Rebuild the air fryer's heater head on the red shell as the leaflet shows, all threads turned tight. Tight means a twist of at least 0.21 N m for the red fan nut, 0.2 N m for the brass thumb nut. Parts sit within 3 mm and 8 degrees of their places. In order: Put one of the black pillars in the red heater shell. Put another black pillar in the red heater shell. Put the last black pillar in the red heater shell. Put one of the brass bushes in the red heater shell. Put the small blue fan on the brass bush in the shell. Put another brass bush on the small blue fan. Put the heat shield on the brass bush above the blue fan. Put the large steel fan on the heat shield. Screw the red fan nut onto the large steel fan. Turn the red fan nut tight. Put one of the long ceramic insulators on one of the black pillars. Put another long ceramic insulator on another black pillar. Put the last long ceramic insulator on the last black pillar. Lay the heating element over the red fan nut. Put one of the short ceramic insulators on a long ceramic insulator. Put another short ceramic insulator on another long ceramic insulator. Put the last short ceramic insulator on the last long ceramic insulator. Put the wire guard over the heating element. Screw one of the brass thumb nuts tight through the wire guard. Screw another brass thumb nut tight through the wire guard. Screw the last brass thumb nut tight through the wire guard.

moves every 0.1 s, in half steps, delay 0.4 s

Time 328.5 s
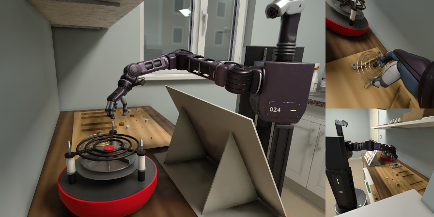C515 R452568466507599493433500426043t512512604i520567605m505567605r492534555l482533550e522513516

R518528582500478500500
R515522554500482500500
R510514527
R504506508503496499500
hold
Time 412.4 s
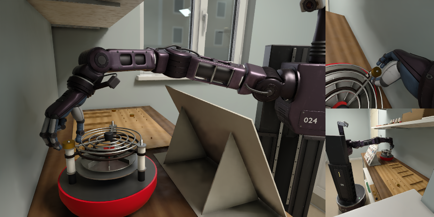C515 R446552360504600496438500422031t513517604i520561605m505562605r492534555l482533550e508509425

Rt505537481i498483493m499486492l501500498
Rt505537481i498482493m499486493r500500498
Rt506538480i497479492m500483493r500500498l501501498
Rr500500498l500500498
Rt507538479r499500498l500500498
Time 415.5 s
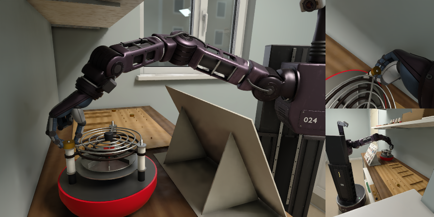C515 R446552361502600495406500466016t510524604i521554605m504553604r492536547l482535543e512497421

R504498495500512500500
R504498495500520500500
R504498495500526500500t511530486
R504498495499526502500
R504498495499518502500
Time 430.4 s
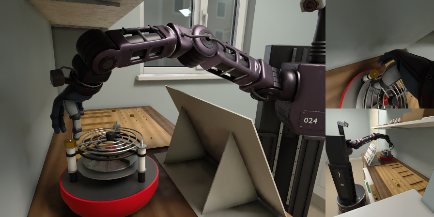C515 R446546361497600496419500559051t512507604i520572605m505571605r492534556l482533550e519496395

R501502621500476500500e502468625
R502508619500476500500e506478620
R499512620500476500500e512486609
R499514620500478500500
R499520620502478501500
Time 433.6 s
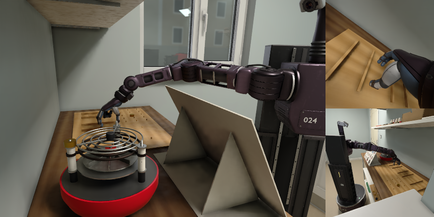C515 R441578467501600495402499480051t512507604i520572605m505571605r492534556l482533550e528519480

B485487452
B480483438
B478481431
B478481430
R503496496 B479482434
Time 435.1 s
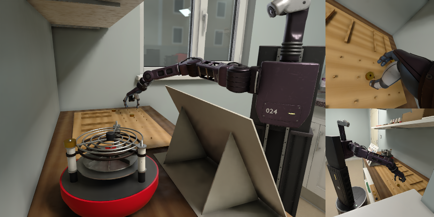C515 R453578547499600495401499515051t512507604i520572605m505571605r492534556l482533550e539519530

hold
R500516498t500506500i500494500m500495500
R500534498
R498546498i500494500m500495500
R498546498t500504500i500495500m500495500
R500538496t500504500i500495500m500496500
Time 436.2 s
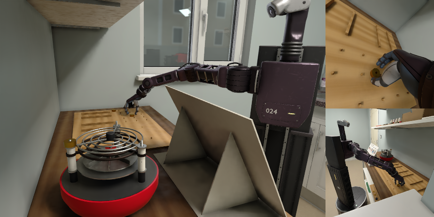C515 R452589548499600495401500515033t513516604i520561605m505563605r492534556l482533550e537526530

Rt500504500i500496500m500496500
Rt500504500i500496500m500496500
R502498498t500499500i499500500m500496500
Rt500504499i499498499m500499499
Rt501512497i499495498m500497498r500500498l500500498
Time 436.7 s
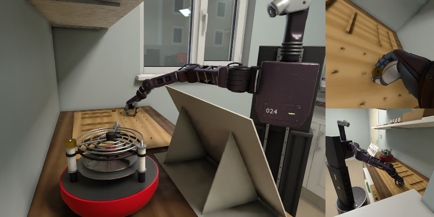C515 R452590548499600495401499515022t513521604i520555605m505556605r492534556l482533550e537526529

R502492496t501517495i499493498m500495497
R502482496m500494498r500500497l501500498
R502466492500498500500i499492498l501501498
R502450486500494500500m500493498r500500498
R501438466500490500500t502514496r500500498l500500498
R501432434500484500500t502515496i499491497r500500498l500500498
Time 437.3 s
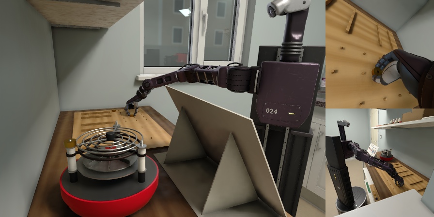C515 R452589548499600495401500515020t512523604i520555605m505555604r492534554l482533548e537526530

R502432406500482500500t502516495m499492497r500500498
R504438392502482498500r500500498l500500498
R505442384500484498500r500500498e500432486
R507448384500484500500e496438482
R509450384500482500500e496448482
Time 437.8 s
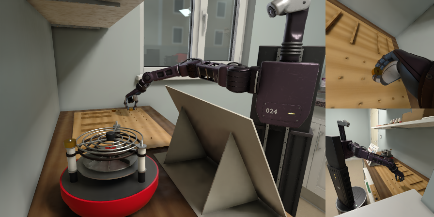C515 R452576540499600495400500507019t513523604i520554605m505555605r492534551l482534545e540515530

R511452382500480500500e494456480
R511452380498480500500i498491497r500501499l500501499
R513456382498480500500
R513456380498478500500
R515458380500476500500
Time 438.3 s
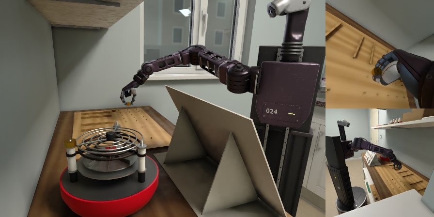C515 R454562510501600496400500491019t513523604i520555605m504555605r492533548l482533544e540500526

R517462380500474500500r499501499l500501500
R517464380500474498500
R517466378498472498500
R517468376498470500500
R517474376498468500500
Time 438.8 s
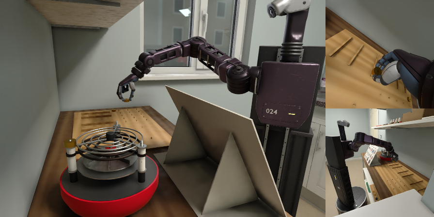C515 R456552484501600496403500474019t513523604i520555605m504554605r492534548l482534543e536492520

R517478378498468500500
R515480376498468500500
R513484374498468500500
R513488374500466500500
R511492374500466500500e429548436
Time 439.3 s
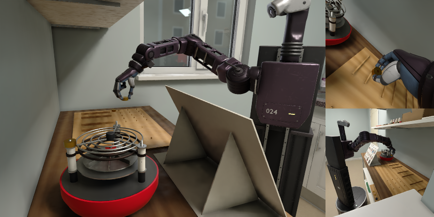C515 R460545455503600497413501452019t513523604i520555605m504554605r491535547l482535543e526493513

R509496386498468500500e434554433
R506498400498472500500e445554437
R502502416498476500500e461530441
R500504420498474500500e475488437
R502508422498472502500
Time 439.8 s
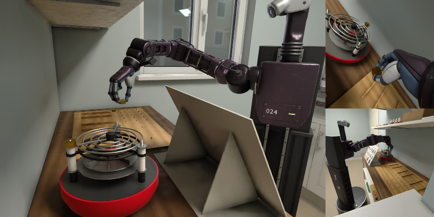C515 R463542425504600498429501429019t513523604i520555605m504554605r491535547l482535543e510502499

R502508432496474502500
R503508452496480502500
hold
R502498494
hold
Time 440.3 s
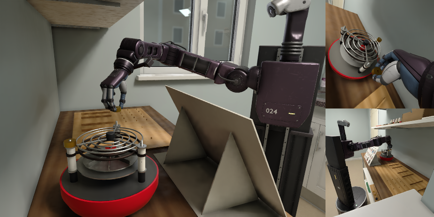C515 R463544405505600499447501415019t513523604i520555605m504554605r491535547l482535543e503501484

hold
R502498498500498500500
hold
R506502498
R514508496
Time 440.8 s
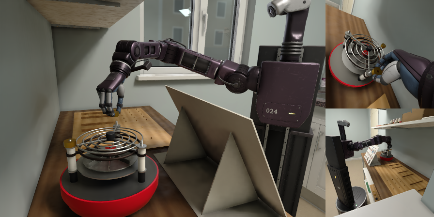C515 R463544400504600497453500412019t513523604i520555605m504554605r491535547l482535543e503500481

R518512494
R512512494
R506512494
R498512496
R498510496
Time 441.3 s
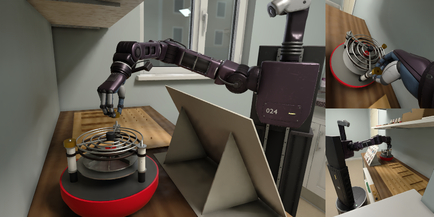C515 R465546400504600497453500412019t513523604i520555605m504554605r491535547l482535543e503500481

R500508498t501516495i499490497m501493497r500501500
R504506500
hold
hold
hold
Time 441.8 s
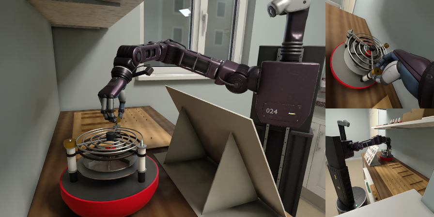C515 R465549399505600497453500412019t513523604i520554605m505554605r491536547l482535543e502501480

hold
hold
R504498502
hold
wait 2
R502504500t501510498i499494499m500495499
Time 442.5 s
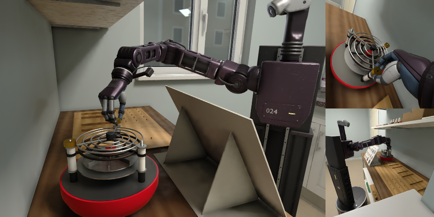C515 R465549399505600497453500412019t512523604i520554605m506555605r491536547l482535543e502501481

R500508502t500502500i500499500m500499500
R490508516t500498500i500502500m500502500
R479504526
R474500513t500499500
R484500486i499496499
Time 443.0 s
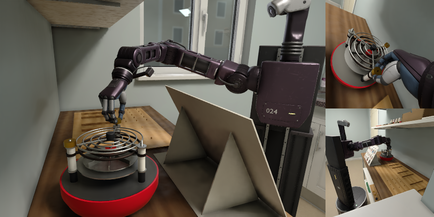C515 R465550399505600497453500412020t512522604i520554605m506555605r491536547l482535543e502502481

R521498462i499496499
R557498457i500499500r500498502l500500502
R562498485t501500500i500501500m500501500r500497503l500498504
R538498515t507506500
R487500538r500500502
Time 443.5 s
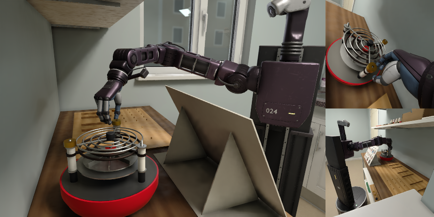C515 R460551400505600497453500412023t512521604i520557605m506557605r491536547l482535543e502501479

R447500541t501501500r500501504l501499502
R440502517
R466502487m499494499
R517498462i499496500m499499500l500500501
R557496457r500500501l500500501
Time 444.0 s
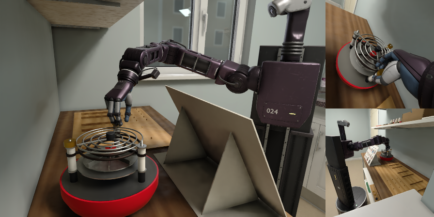C515 R467550400504600497454499411027t513521604i520558605m507563606r491533551l481533547e502503483

R562498485l500500501
R538498515t507506500r500500501
R487500538t503503500
R449502541t500501500i500501500r500500501l501500501
R442502517m500496499
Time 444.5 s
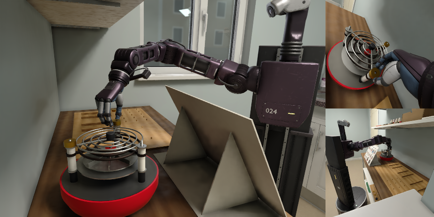C515 R466551396505600498453500412029t509516605i520557605m505558605r491534554l482533549e503499479

R466502487i499497499m500495499
R517498462i499496499
R557498457
R562498485m500501500
R538498513t507506500m500501500e509500530
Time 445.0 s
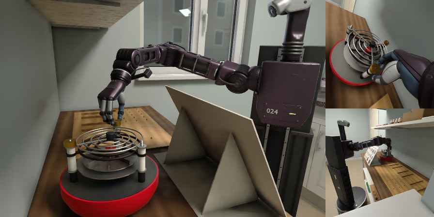C515 R461551401505600497454500411025t513521604i521560606m505558605r492534555l482533550e502502480

R487500536t503503500e503520532
R447500541t501501500
R440502517
R466502489i499497500m499495499
R517500464
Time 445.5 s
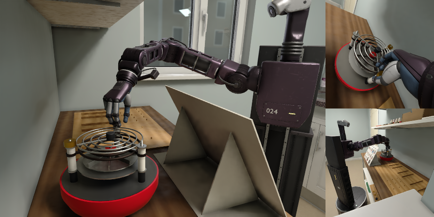C515 R469551398504600497453500412025t513521605i520558605m505559605r492534555l482533550e503500482

R557498459m500499500
R564498485
R538496513
R487500536
R447500541
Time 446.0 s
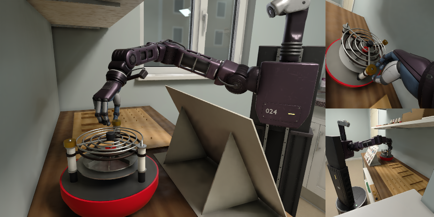C515 R464551397505600498453500412029t508516605i520558605m505557605r492534555l482533550e503499478

R440502517
R466502489
R517500464
R557498459
R562498485
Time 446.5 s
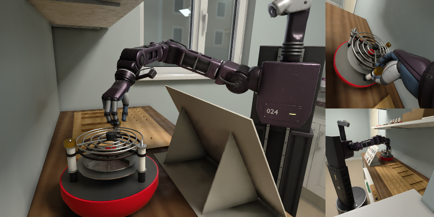C515 R463551401505600497454499411027t513521605i521562606m506560606r492534555l482533550e503502482

R538498513
R487500536
R447500539
R440502517
R464502491m499495499
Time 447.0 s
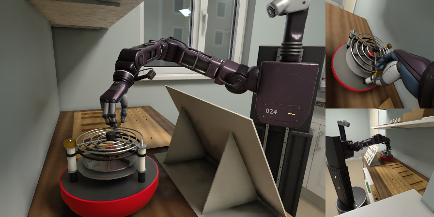C515 R469551397504600497453500412025t512520605i520558605m505558605r492534555l482533550e503498481

R506498480m500499500
R536498483
R534498495
hold
hold
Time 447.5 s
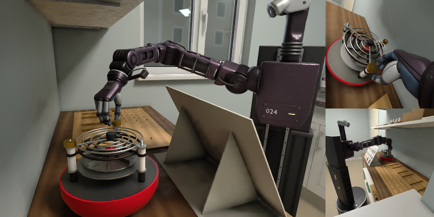C515 R461551400505600497453500412024t513521605i520558606m505557605r492534555l482533550e502501479

hold
hold
R490498514
R479500524
R474500511
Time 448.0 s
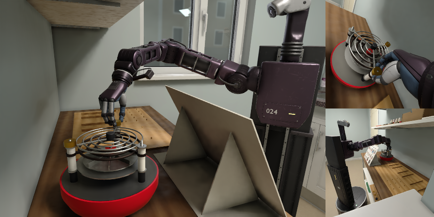C515 R465551399505600497453500412024t513521605i520558605m505558605r492534555l482533550e503500480

R486500486
R521498464
R555498461e508466482
R560498485
R536498511
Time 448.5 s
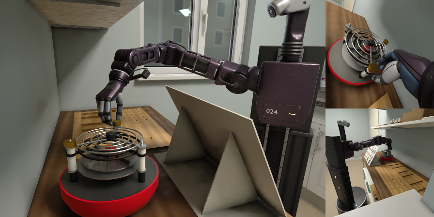C515 R461551401505600497453500412024t513521605i520558606m505558605r492534555l482533550e502501480

R487500532
R449500537
R444502517
R468502491m499496499
R519500466m500499500
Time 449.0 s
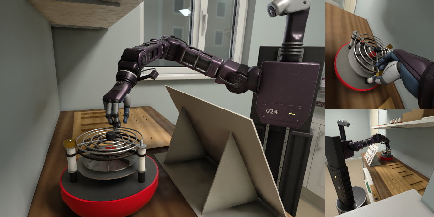C515 R468551399504600497454499411026t513521605i520558605m506561606r492534555l482533550e504498481

R555498461
R560498485
R536498511
R487500534
R449500539
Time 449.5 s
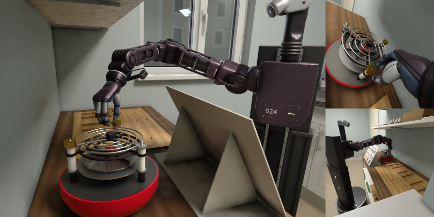C515 R463552398505600498453500412027t508518605i520558605m505557606r492534555l482533550e503498478

R444502517m499497499
R468502489m499496498
R517498466m500499499
R555496461
R560498485
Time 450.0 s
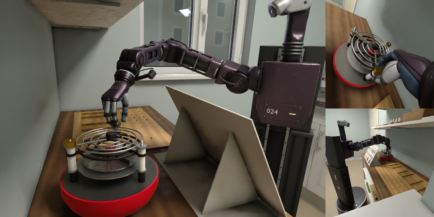C515 R463551401505600497454499411027t513521605i521562606m506559606r492534555l482533550e503501481

R536498511e509494524
R487500534
R449500537
R444502517
R468502489m499496499
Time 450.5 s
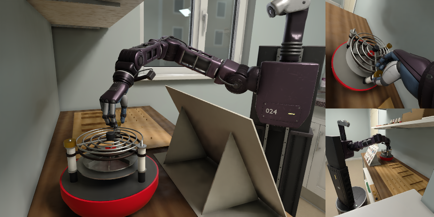C515 R469551397504600497453500412025t512520605i520558605m506557605r492534555l482533550e504497480

R517500466
R555498461
R560498485m500501500
R536498511t506505500
R487500534
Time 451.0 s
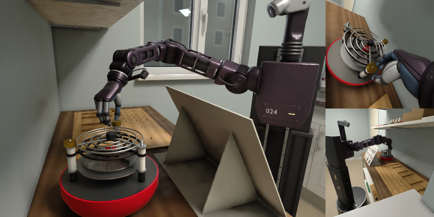C515 R460552400505600497453500412024t513521605i520558606m505558605r492534555l482533550e503499478

R449500539t500501500
R444502517m499496500
R468502489
R517498466m500499500
R555498461
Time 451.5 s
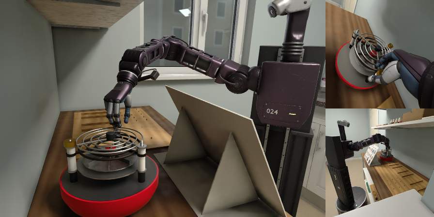C515 R466551400504600497454499411027t513521605i520558606m506563606r492534555l482533550e503499482

R560498485
R536498511t507505500e509492524
R487500534
R449500539t501501500
R444502517
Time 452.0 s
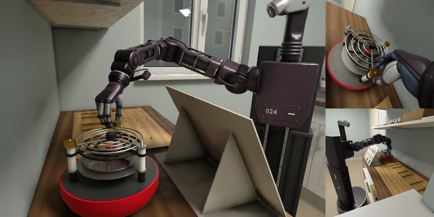C515 R466552397505600498453500412029t508516605i520558605m505558605r492534555l482533550e504496478

R466502493t499500500m500496499
R506500480
R532498485
R532496495
R518498500
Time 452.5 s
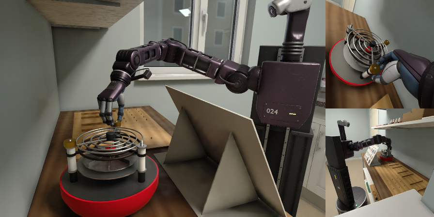C515 R461552401505600497453500411025t513521605i520559606m505558605r492534555l482533550e503499479

hold
hold
hold
R490498512
R481498522
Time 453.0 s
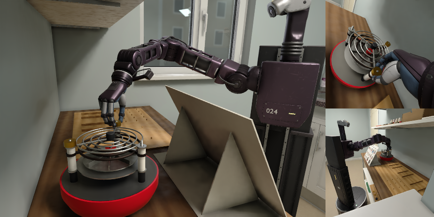C515 R465552399504600497453500412024t512520605i520558605m506558605r492534555l482533550e503498479

R476498511
R488500488
R519498468
R551498463
R556498485
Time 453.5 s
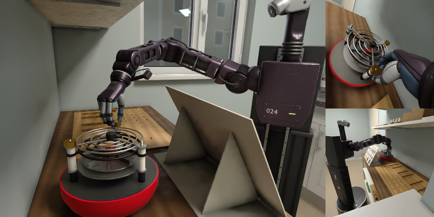C515 R462552401505600497453500412026t512520605i520560606m506558605r492534555l482533550e503500481

R534498507t506505499
R487500530
R453500535t501501500
R448500517
R474500491m499497499
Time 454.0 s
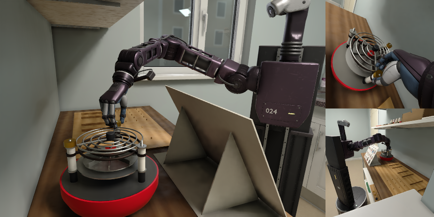C515 R468552397504600498453500412026t511519605i520558605m506557605r492534555l482533550e504496479

R519498468
R553498463e510466482
R556498485t501501500e512472502
R532496509t505506500e508492520
R487500530e499520528
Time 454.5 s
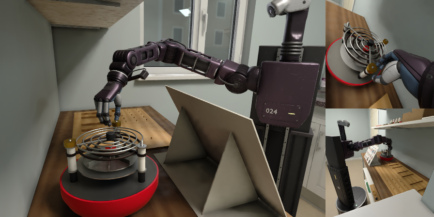C515 R461552400505600497453500412024t513521605i520558606m505558605r492534555l482533550e503498478

R451500535t500501500e490534518
R448502517m500498500
R474500491
R519498468
R553496463
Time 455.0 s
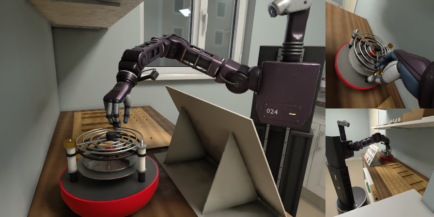C515 R466552400504600497453499411026t513521605i520558606m505561606r492534555l482533550e504498481

R554498485
R532498509t505506499
R487500530
R453500535t501501500
R450500515
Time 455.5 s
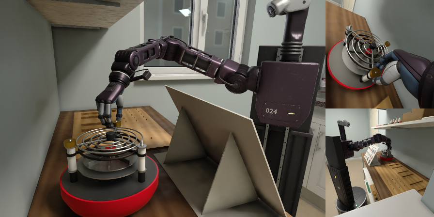C515 R466552397505600497453500412028t510517605i520558605m505558605r492534555l482533550e504495477

R472500493t500499500
R508498482
R530500485
R530500495
R516500500
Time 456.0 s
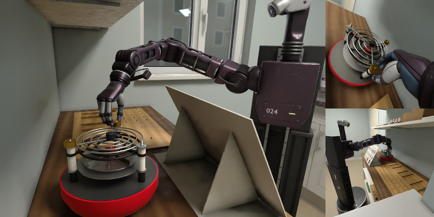C515 R461552401505600497453500412024t513521605i520558606m505558606r492534555l482533550e503499479

Rt501502500
hold
hold
Rt501500500i500494500m500494500
hold
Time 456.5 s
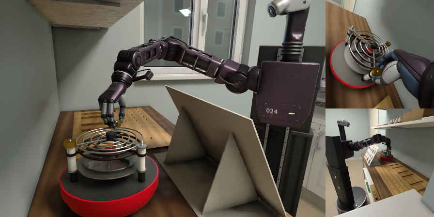C515 R465552399504600497453500412025t512520604i520558605m505558606r492534555l482533550e503497479

Rt500505499i500498499m500498499
Rt502521494i499493497m499493496r500500498l500500499
Rt504536485i498486494m499486493l500500498
Rt504538481i497483493m499484491r500500497
Rt502530487i498486495m500487494l501500498
Rt503533484i498484493m500485492r500500498l501500498
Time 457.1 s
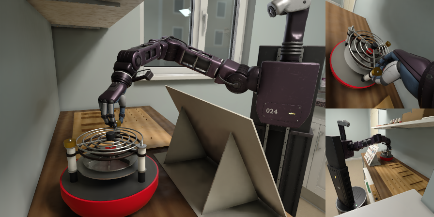C515 R464552399505600497453500412020t513521604i520554605m505554605r492534555l482533550e503497479

Rt503536481i498482492m500483491r500500498
R500498498i497483493r500500498l500500498
R500498498500508500500t503534483i497484494m500484492r500500498l500500498
R500498498500518500500t502533484i497485494m500485493r500500498
R500498498500528500500t502532485m500486493r500501498l500501498e514462488
R500498498500532502500t502530487i497487495m500486494r500501498
R500498498500534502500t503528488m500487494
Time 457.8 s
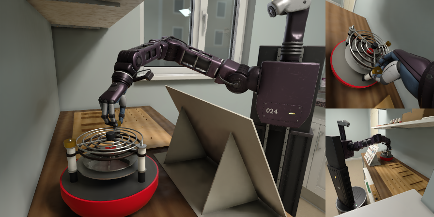C515 R465552399505600497453500412017t514524604i520553604m504554604r492534551l483533546e504497479

R500498498500532500500t503527488i498488496r500501499l500501499
R498498500500532500500t504527489
R498498500500532500500t504526489i498489496m500487494
R500498500500528502500t505527489r499501499l500501500
hold
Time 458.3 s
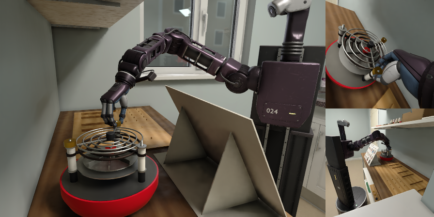C515 R465552399504600496434500425017t511524604i520553605m505555605r492535548l482534544e507487474

hold
Rt505528488i497488496m499486494
hold
R498498500500504500500
R498498500500516500500
